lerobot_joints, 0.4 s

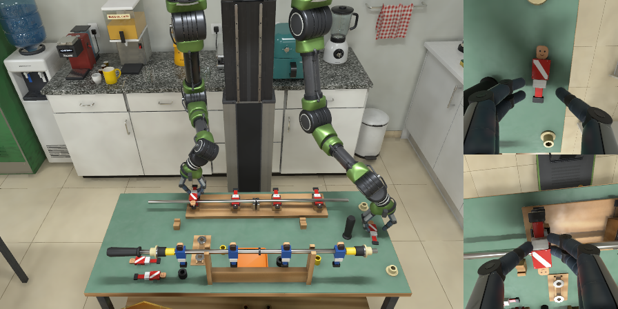R joints -13 -22 111 -39 -98 -80, 314 -238 944, 0 0 -100, -1 100 0, 23, tips 0 -20 145, 12 18 147, -12 21 147. L joints 27 9 73 -37 -63 -112, 472 490 898, 0 0 -100, 11 99 0, 47, tips 0 33 146, 12 -32 146, -12 -31 147. Torso joints 828. Base. Camera 1413 -15 2022, -78 -4 -62, -2 100 -3
{"right_j1.pos": -12.7, "right_j2.pos": -21.8, "right_j3.pos": 111.5, "right_j4.pos": -39.2, "right_j5.pos": -97.7, "right_j6.pos": -80.4, "right_grip.pos": 18, "right_thumb_x.pos": 0.0, "right_thumb_y.pos": -20.1, "right_thumb_z.pos": 144.8, "right_index_x.pos": 11.5, "right_index_y.pos": 18.0, "right_index_z.pos": 146.6, "right_middle_x.pos": -11.5, "right_middle_y.pos": 21.1, "right_middle_z.pos": 146.7, "left_j1.pos": 27.3, "left_j2.pos": 9.2, "left_j3.pos": 72.9, "left_j4.pos": -37.2, "left_j5.pos": -62.9, "left_j6.pos": -111.7, "left_grip.pos": 37, "left_thumb_x.pos": 0.0, "left_thumb_y.pos": 32.5, "left_thumb_z.pos": 145.5, "left_index_x.pos": 11.5, "left_index_y.pos": -32.1, "left_index_z.pos": 146.3, "left_middle_x.pos": -11.5, "left_middle_y.pos": -31.3, "left_middle_z.pos": 146.9, "t1.pos": 828.0, "forward.pos": 0.0, "left.pos": 0.0, "turn_left.pos": 0.0}

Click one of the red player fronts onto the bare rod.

{"right_j1.pos": -12.8, "right_j2.pos": -22.9, "right_j3.pos": 111.1, "right_j4.pos": -38.8, "right_j5.pos": -95.6, "right_j6.pos": -77.8, "right_grip.pos": 6, "right_thumb_x.pos": 0.0, "right_thumb_y.pos": -10.7, "right_thumb_z.pos": 141.7, "right_index_x.pos": 11.5, "right_index_y.pos": 9.9, "right_index_z.pos": 144.3, "right_middle_x.pos": -11.5, "right_middle_y.pos": 11.1, "right_middle_z.pos": 143.7, "left_j1.pos": 27.3, "left_j2.pos": 9.2, "left_j3.pos": 73.0, "left_j4.pos": -37.2, "left_j5.pos": -62.9, "left_j6.pos": -111.7, "left_grip.pos": 37, "left_thumb_x.pos": 0.0, "left_thumb_y.pos": 32.7, "left_thumb_z.pos": 145.6, "left_index_x.pos": 11.5, "left_index_y.pos": -32.4, "left_index_z.pos": 147.1, "left_middle_x.pos": -11.5, "left_middle_y.pos": -31.4, "left_middle_z.pos": 146.8, "t1.pos": 828.0, "forward.pos": 0.0, "left.pos": 0.0, "turn_left.pos": 0.0}
